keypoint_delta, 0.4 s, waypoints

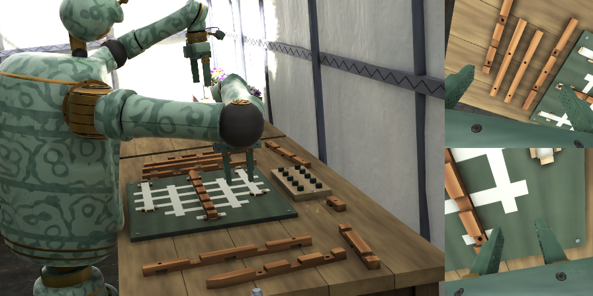R -3 441 1570, -1 100 0, 99 0 15, 42. L -92 264 2104, 0 100 0, 33 0 -94, 110. Base. Camera 515, -2 23 97, 99 10 0

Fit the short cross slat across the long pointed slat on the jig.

R602502372501501500502500497 L500500500500500500500500500 B500500500
